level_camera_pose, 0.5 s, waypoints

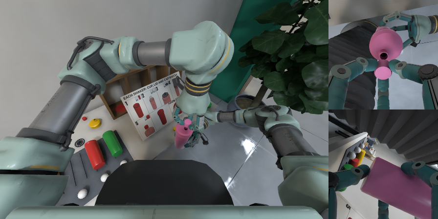R 85 519 247, -78 1 -63, -1 -100 -1, 56, tips 0 -31 146, 33 19 146, -33 19 146. L 83 320 225, 2 100 2, 52 -3 85, 20, tips 0 18 145, 16 -9 146, -16 -9 146. Base. Head 0 48. Camera 1446, 0 75 67, 100 0 0
R521630312422501437499400499056t500500500i500500500m500500500 L521580306502600502552497585020t500500500i500500500m500500500 B500500500 E500500

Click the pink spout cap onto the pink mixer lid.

R521630312422501437499400499041t500508497i465492485m534492488 L520584308501600500552499585005t500481490i476513484m524514483 E501500
